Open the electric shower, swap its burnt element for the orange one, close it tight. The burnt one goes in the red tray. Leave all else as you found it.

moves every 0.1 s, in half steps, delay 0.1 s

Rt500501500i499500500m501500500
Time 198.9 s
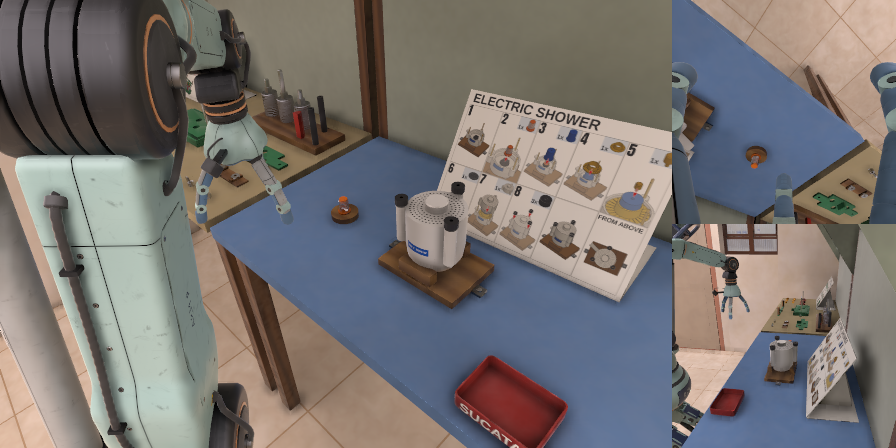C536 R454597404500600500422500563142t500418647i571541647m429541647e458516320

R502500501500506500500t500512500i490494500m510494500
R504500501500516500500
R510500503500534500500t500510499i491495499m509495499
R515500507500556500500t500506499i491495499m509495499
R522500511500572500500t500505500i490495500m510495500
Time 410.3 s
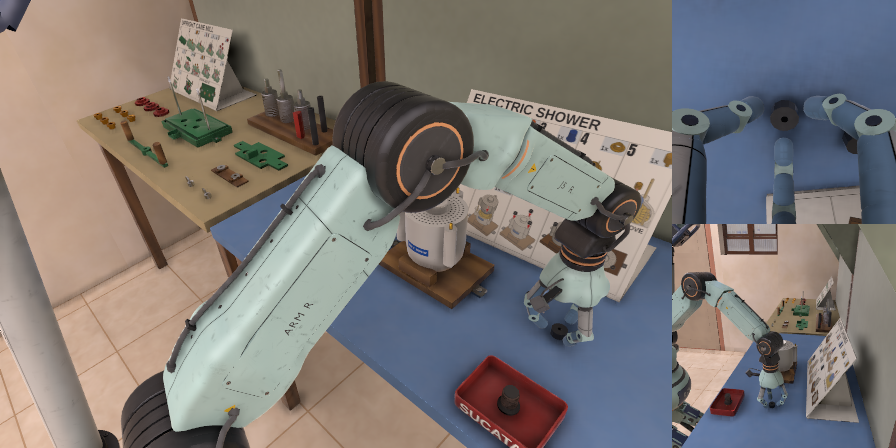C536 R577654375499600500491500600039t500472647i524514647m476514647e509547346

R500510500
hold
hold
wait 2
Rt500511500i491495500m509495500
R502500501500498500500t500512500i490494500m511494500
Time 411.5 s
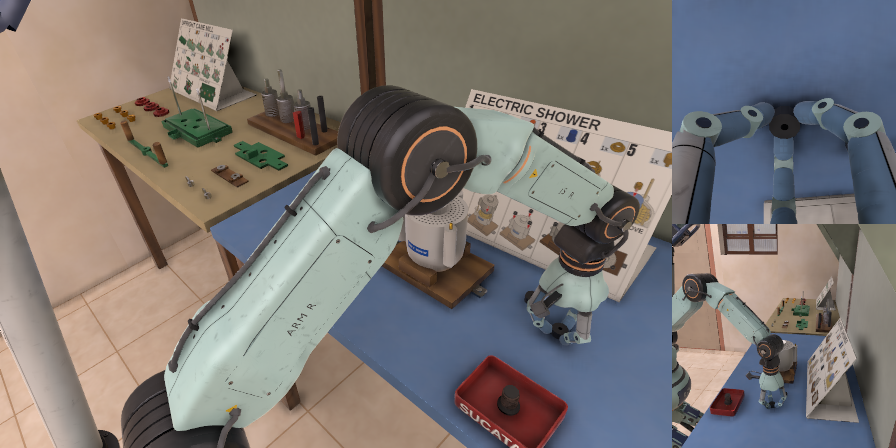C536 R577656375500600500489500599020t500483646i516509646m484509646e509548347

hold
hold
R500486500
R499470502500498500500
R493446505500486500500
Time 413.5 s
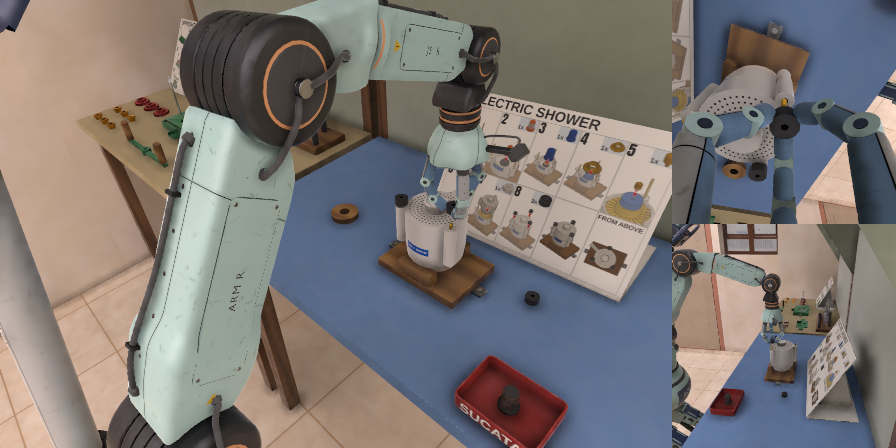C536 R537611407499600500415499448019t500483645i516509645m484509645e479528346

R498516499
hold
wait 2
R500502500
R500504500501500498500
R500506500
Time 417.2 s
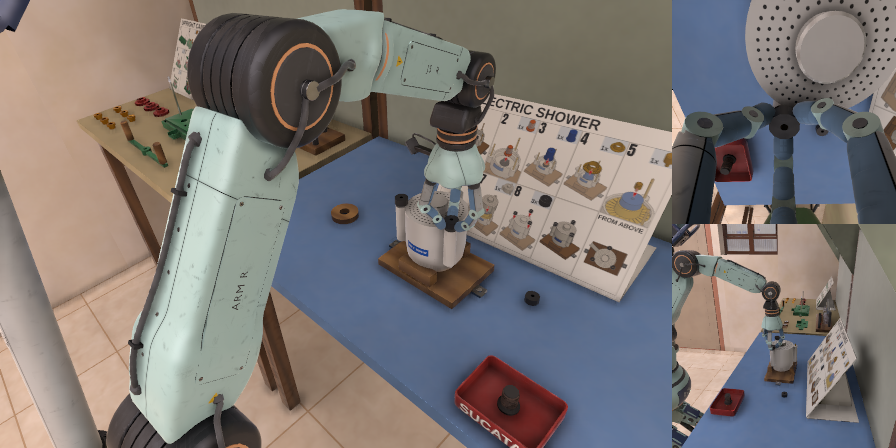C536 R536618407499600500600501507019t500483646i516508645m485508645e480529348

R503502500501602498500
R503502500500602500500
R503502500500604500500
R503502500500602500500
R503502500500600500500
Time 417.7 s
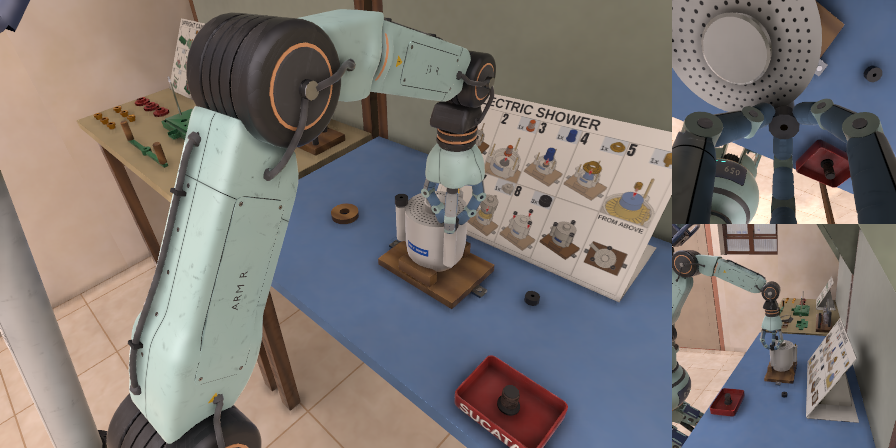C536 R537618407500600500562501422019t500483646i515508645m484508646e480529348

R503502500498602499500
R502502501498602499500t500520489i476487485m525486484
R502502501500602500500
R503502500500596500500
R503502500500558500500
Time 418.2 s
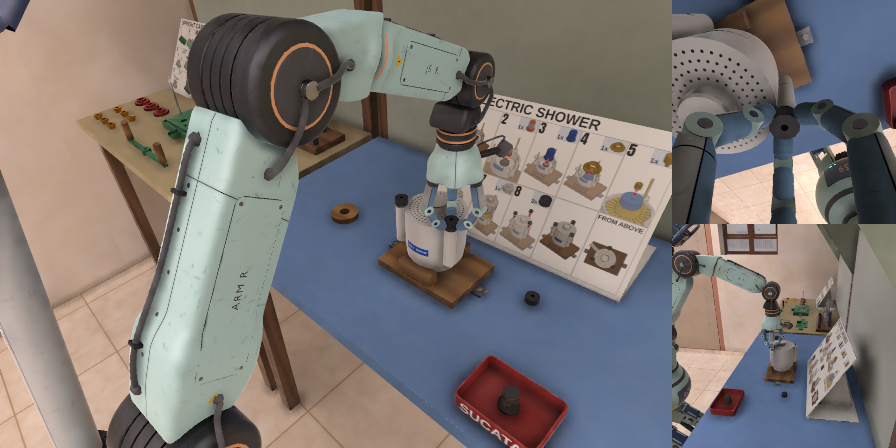C536 R537618407500600500471500404019t500483645i515509646m484508646e480529348

R500502500500520500500
hold
hold
R503502500500494500500t500515492i481490489m519489489
R503502500500492500500t500505498i493496497m507496497
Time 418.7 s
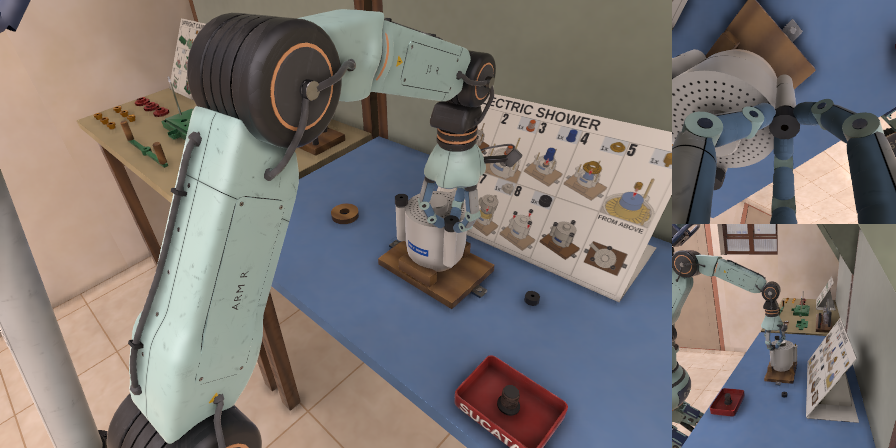C536 R537618407500600500447500415019t500483645i515509646m484509646e480529348

R500502500500490500500t500499500i501500500m499500500
R500502500500482500500t500497500i503501500m498501500
R500502500500448500500t500495500i504502500m497502500
R500502500500412500500t500493500i506503500m496504500
R500500500500394500500m496504500
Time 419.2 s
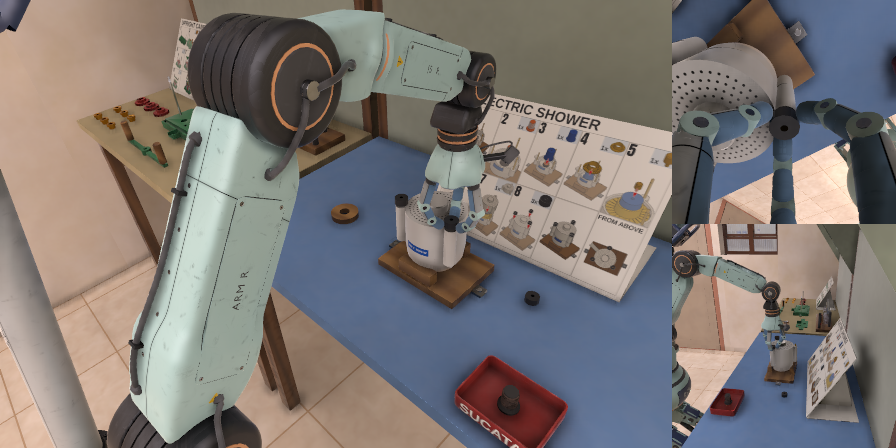C536 R537618407500600500466500406026t500480646i518511646m481510646e480529348

R500500500500392500500
R500500500500392500500t500499501i501500501
R500500500500392500500
R500498500500394500500
R500498500500392500500
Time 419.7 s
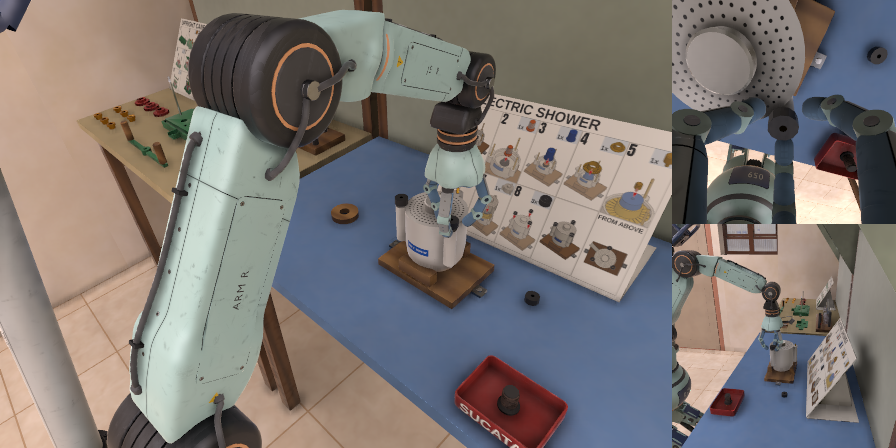C536 R537619407500600500563500422037t500474647i523513647m477513646e480529348

R500500500500392500500
R500500500500394500500
R502500501500394500500
R500500500500392500500
R500500500500392500500
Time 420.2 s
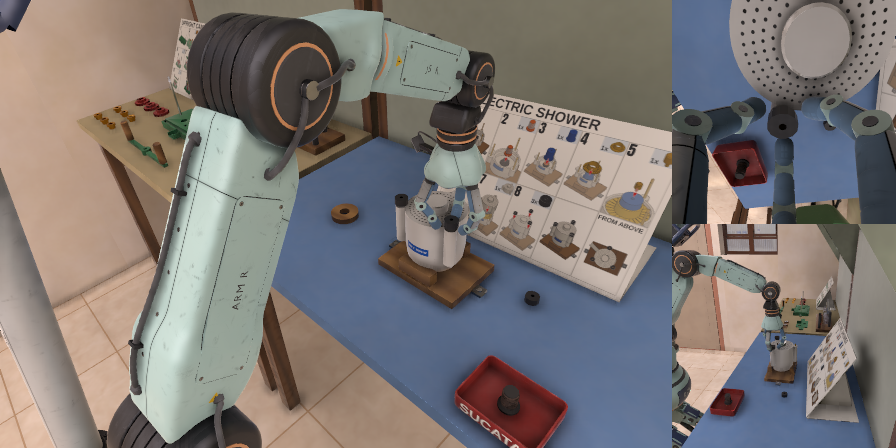C536 R537618407500600500599500513036t500474647i522513647m477514646e480529348

R500500500500390500500
R500500500499392502500
R500500500499394502500
R500500500500392500500
R500500500500392500500
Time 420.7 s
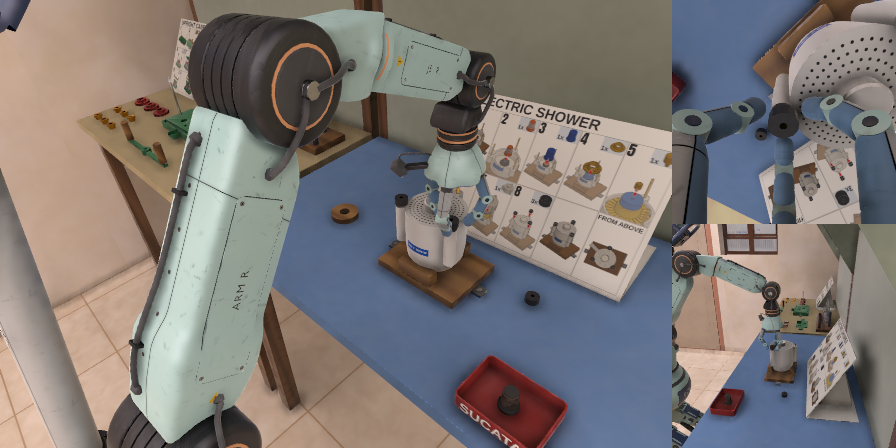C536 R537618407500600500540500591036t500474647i522513647m477514646e480529348

R500500500500392500500
R500500500500392500500
R500498500500392500500
R500498500500392500500
R500500500500394500500
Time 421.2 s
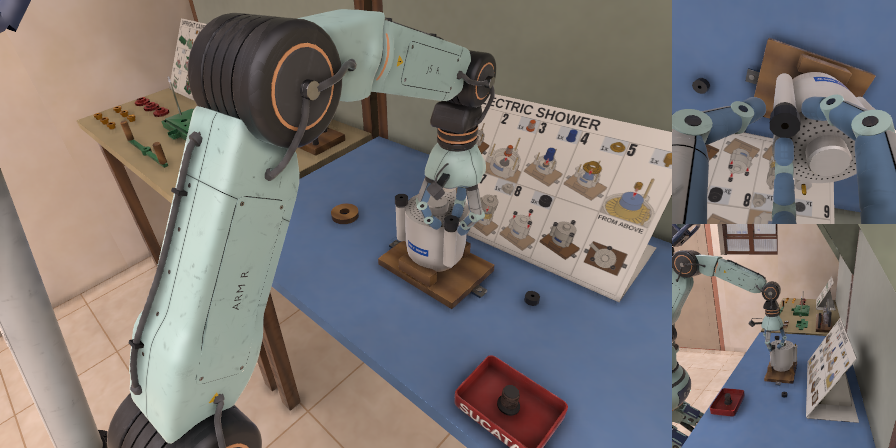C536 R537618407500600500442500581036t500474647i522513647m477514646e480529348

R500500500500392500500
R500500500500392500500
R500500500500400500500
R500500500500438500500
hold
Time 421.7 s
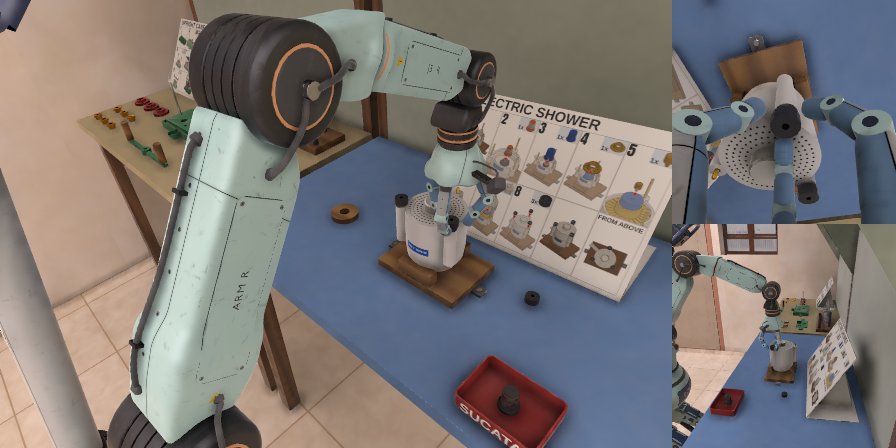C536 R537618407500600500400500496036t500474647i522513647m477514646e480529348

hold
hold
R500500500500502500500t500511500i491495500m510494500
R500500500500506500500
R500500500501508498500t500506500i494497500m506496500
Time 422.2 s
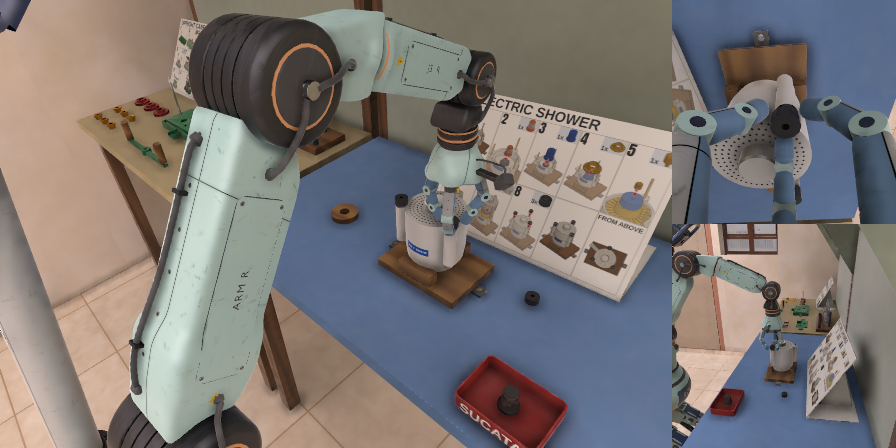C536 R537618407500600500401500487026t500480647i519510647m481511647e480529348

R500500500501506498500t500502499i497499498m501499499
R500500500500506500500t500509495i487493493m511494494
R500502500500514500500t500517491i478488487m520488488
R500500500500550500500t500522488i472484481m526485482
R500498500500588500500
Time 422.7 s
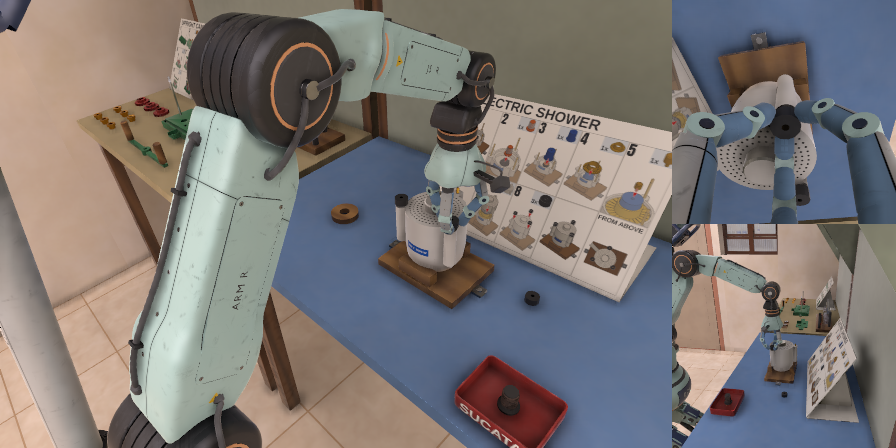C536 R537618407500600500400500500020t500484646i516509647m485510646e480529348

R500500500500604500500
R500498500500606500500i472486482m524484484
R500498500500608500500
R500498500500608500500
R499498502502608501500
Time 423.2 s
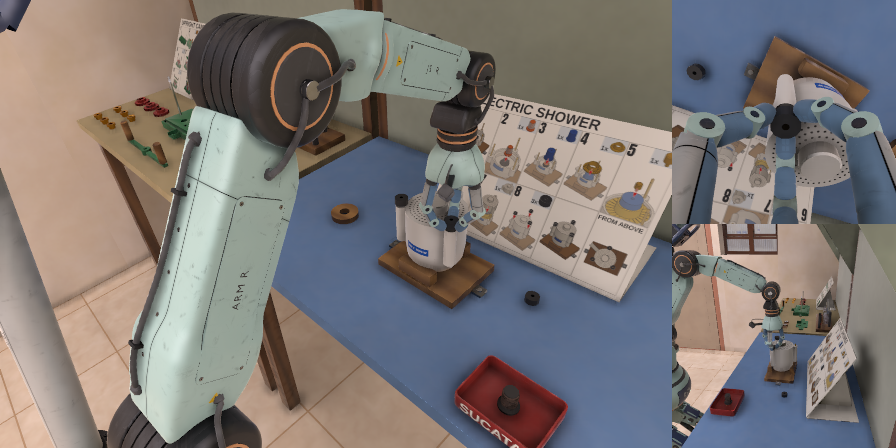C536 R537618407500600500445500584019t500484646i517508647m486510646e480529348

R500500503502608501500
R500498503500606500500
R500498503500606500500i471488482m522484484
R500500503500608500500
R502498501500608500500
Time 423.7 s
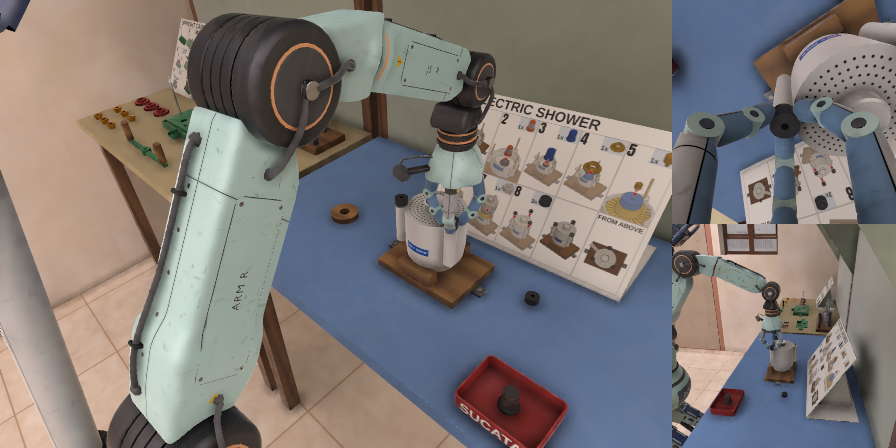C536 R537618407500600500543500590019t500483646i517508647m485509646e480529348

R503498503500608500500
R503500503501608498500
R502500501501606498500
R502498501500608500500
R504498501500608500500
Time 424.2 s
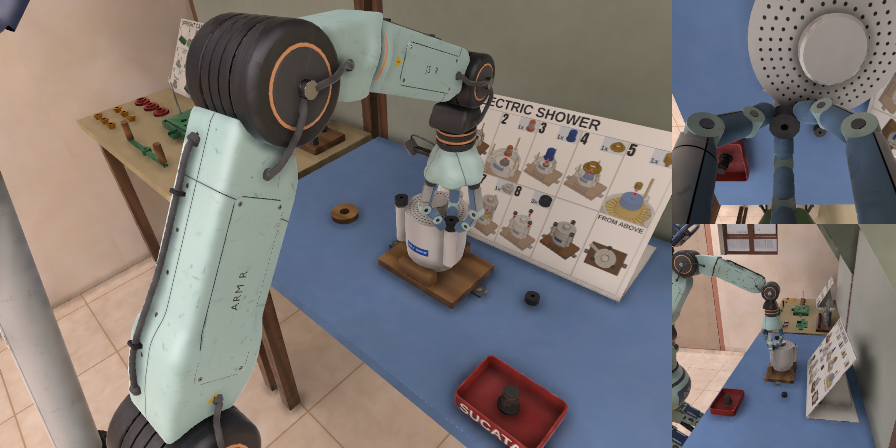C536 R536618407500600500599500510019t500483646i516508646m485509646e480529348

R504500501500608500500
R503500500500606500500
R503498500500606500500
R503498500498606499500
R503500500498608499500
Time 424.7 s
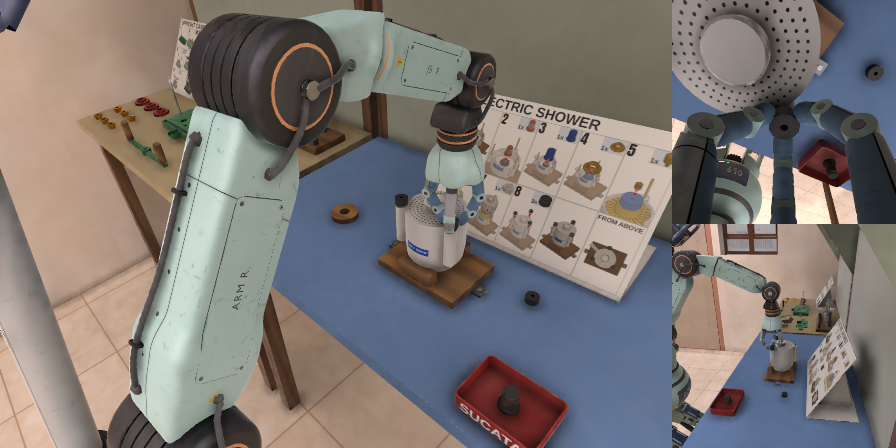C536 R537618407499600500560501420019t500483646i515509646m484508646e480529348

R501500498500608500500
R501498498500608500500i474486483m526485483
R501498498500608500500
R501500498498600499500
R500500500498562499500
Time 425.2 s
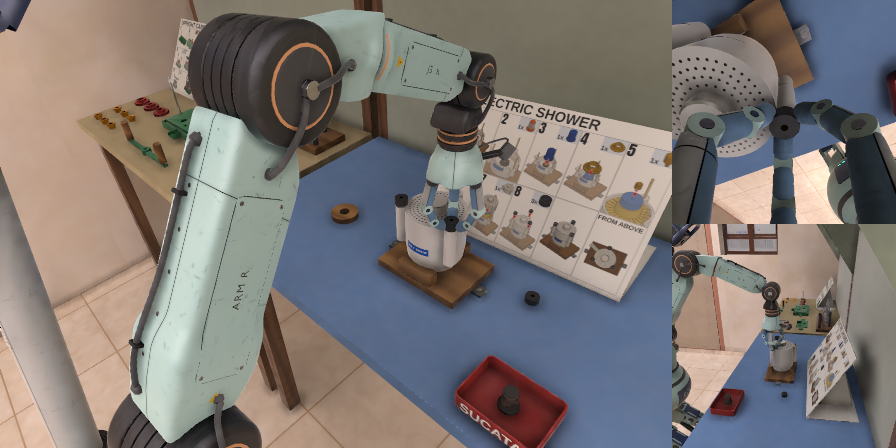C536 R537618407500600500463500407019t500483646i515509646m484508646e480529348

R500498500500520500500
Rt500519490i477488485m523487486
Rt500518490i477488486m522487486
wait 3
R501496498
hold
Rt500519490i476487485m523486485
Rt500521489i474486483m526485483
hold
R500498500500498500500t500511495i486492493m514492493
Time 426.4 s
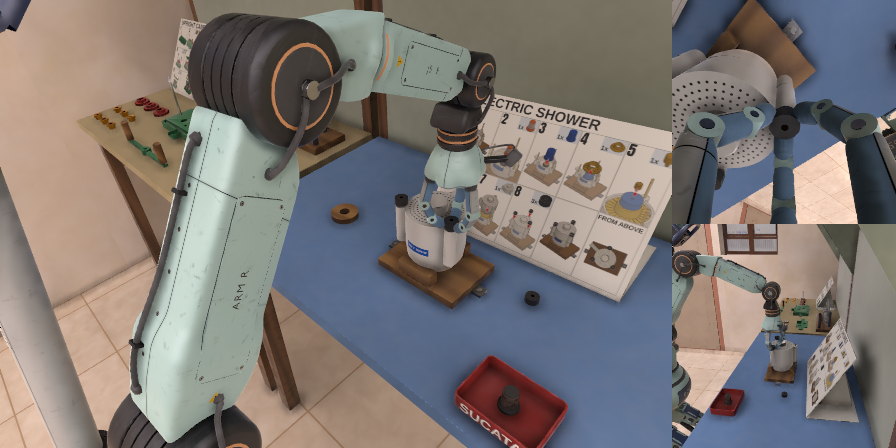C536 R537618407500600500447500415019t500484646i515509647m484509646e480529348

R500498500500494500500t500499500i500500501m500499500
R501496498500492500500t500498500i502501500m498501500
R501498498500490500500t500496499i503502499m497502499
R500500500500468500500t500493500i506504499m495504500
R500500500500430500500t500493500m495504500
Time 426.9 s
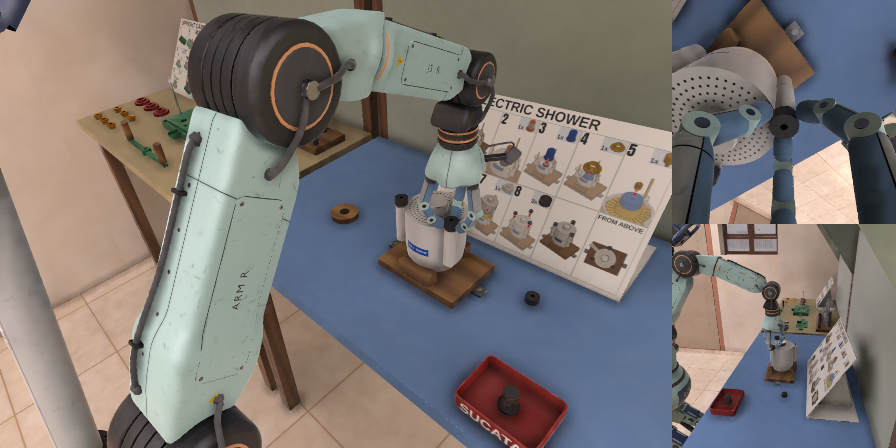C536 R537618407500600500455500411026t500480646i518511647m480510646e480529348

R500500500500402500500t500496500i504502500m497502500
R500500500500394500500t500499500
R500500500500392500500m501500500
R500500500500392500500
R500500500500394500500
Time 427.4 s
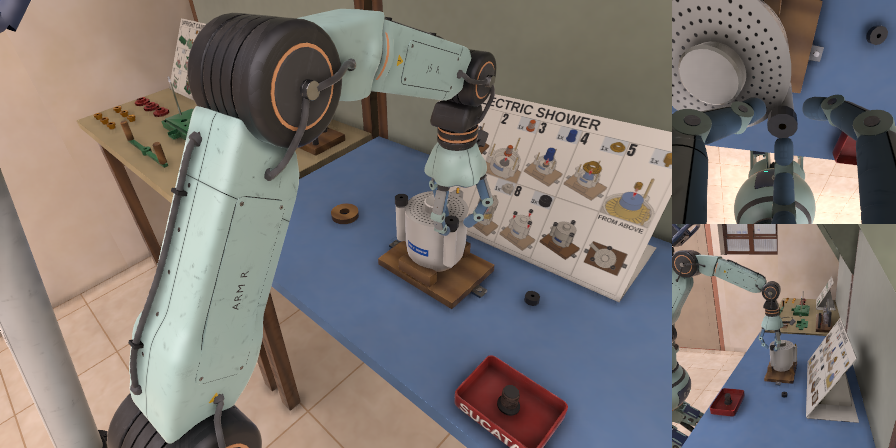C536 R537618407500600500545500411036t500474646i523513647m477513647e480529348

R500500500500392500500
R500500500500394500500
R500500500500394500500
R500500500500394500500
R500500500500394500500
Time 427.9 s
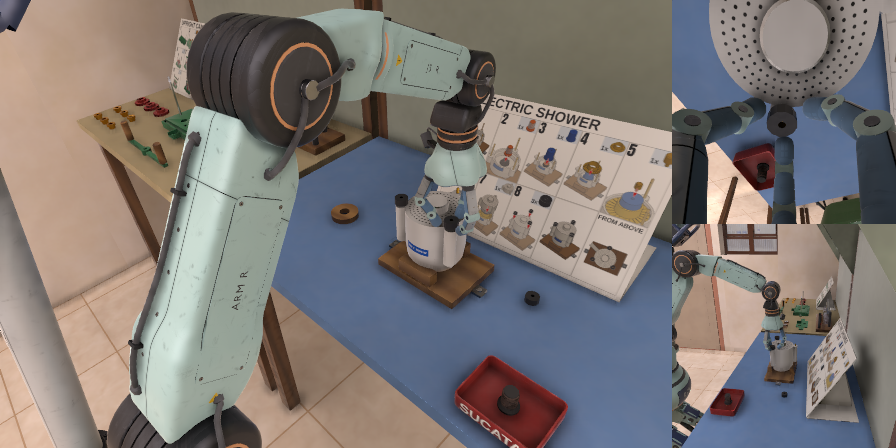C536 R537618407500600500600500493036t500474646i523513647m478513647e480529348

R500500500500392500500
R500500500500390500500
R500500500500394500500
R500500500499392502500
R500500500500394500500
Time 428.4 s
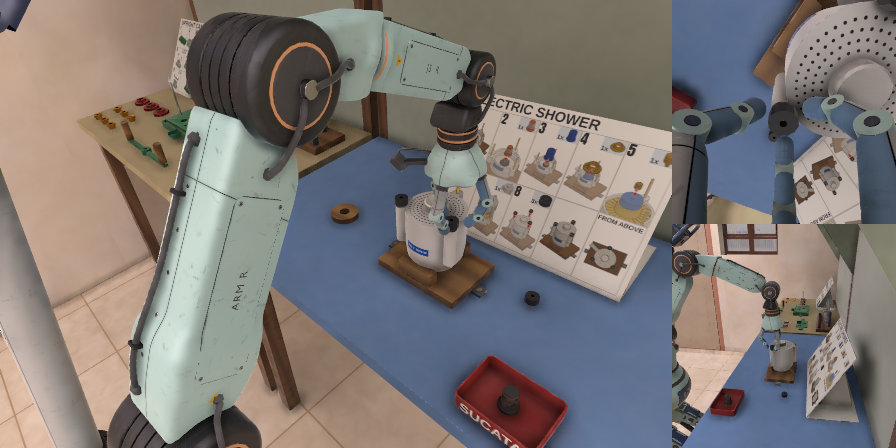C536 R537618407500600500558500581036t500474646i523513647m478513647e480529347

R500502500500392500500
R498500499500392500500
R500500500500394500500
R500500500500392500500
R500500500498392499500
